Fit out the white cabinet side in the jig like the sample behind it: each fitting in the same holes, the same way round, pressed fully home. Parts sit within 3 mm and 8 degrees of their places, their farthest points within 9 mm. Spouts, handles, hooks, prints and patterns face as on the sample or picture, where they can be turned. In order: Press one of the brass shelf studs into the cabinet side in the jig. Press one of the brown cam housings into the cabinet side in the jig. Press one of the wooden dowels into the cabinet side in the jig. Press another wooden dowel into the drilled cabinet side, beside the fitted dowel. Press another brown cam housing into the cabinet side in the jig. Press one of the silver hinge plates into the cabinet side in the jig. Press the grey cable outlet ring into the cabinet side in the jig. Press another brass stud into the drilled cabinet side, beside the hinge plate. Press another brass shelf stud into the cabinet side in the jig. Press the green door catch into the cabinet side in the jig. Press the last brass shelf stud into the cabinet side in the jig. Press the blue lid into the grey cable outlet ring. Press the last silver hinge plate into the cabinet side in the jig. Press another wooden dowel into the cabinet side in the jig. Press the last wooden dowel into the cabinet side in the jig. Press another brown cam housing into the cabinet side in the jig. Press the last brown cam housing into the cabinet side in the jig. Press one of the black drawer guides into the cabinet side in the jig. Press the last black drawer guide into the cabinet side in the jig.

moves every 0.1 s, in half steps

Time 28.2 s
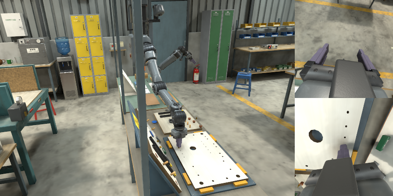C522 R544696518500600500411500454000e519623604 L630618810567572517518507402094e522633792

R495550525
R494554526503500502500
hold
hold
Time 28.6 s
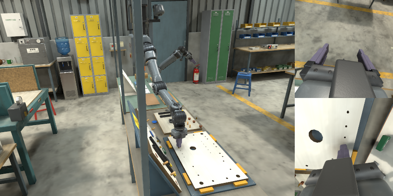C522 R544696518500600501411500454000e519623604 L630619809567572517518506402094e521633792

hold
hold
R496538519
R497518512500500500500
R503482511
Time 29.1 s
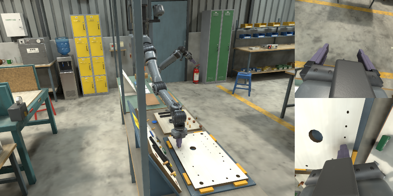C522 R544696519500600500411500454000e519623604 L630619810567572517518507402094e522633792

R508450519501500498539
R520450540498500496500
R532480575499498497500
R537500599501498498500
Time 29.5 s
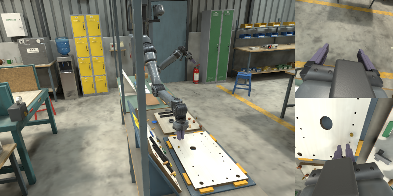C522 R548688528501600500411501454015e518631614 L630618810567572517518507402094e522633792

R537502601502498497500
R538500597
R539502595501498498500
R538504597501496498500
